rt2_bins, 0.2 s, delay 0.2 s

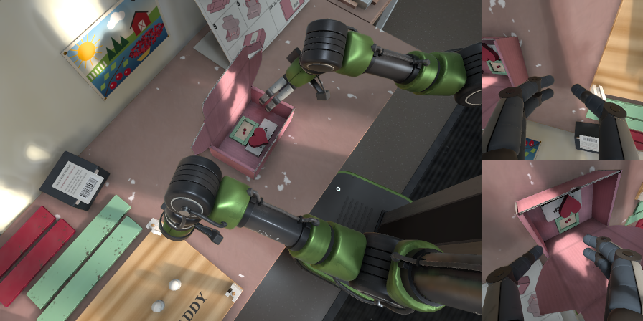R 484 -61 144, 40 31 -86, 20 89 41, 61, tips 0 -39 145, 12 39 147, -12 40 147. L 522 284 144, 11 -22 -97, 17 96 -20, 26, tips 0 22 146, 12 -21 146, -12 -21 147. Base. Camera 358 321 826, 18 -27 -95, -89 -46 -3

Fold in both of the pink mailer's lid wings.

0 135 120 138 115 126 170 198 128 131 128 128 123 128 128 123 128 135 113 137 132 123 93 202 128 128 128 128 128 128 128 128 128 128 128 128
